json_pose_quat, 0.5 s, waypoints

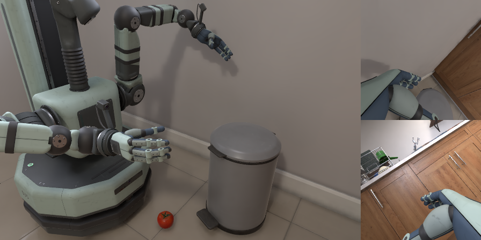R 530 -115 559, 68 72 10, 70 -69 18, 81, tips 13 -10 103, 18 89 104, 3 90 105, -11 90 102. L 391 396 636, 74 -56 -38, -39 -81 43, 81, tips 13 10 103, 18 -89 104, 3 -89 105, -11 -90 102. Camera 833 -461 841, -52 71 -47, 81 59 0
{"right": {"position": [0.530, -0.115, 0.559], "rotation": [0.229, -0.589, -0.321, -0.705], "gripper": 0.081, "thumb": [0.013, -0.010, 0.103], "index": [0.018, 0.089, 0.104], "middle": [0.003, 0.090, 0.105], "ring": [-0.011, 0.090, 0.102]}, "left": {"position": [0.391, 0.396, 0.636], "rotation": [0.298, 0.828, -0.069, 0.469], "gripper": 0.081, "thumb": [0.013, 0.010, 0.103], "index": [0.018, -0.089, 0.104], "middle": [0.003, -0.089, 0.105], "ring": [-0.011, -0.090, 0.102]}}

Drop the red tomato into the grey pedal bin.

{"right": {"position": [0.464, -0.072, 0.383], "rotation": [0.265, -0.573, -0.535, -0.562]}, "left": {"position": [0.391, 0.396, 0.635]}}
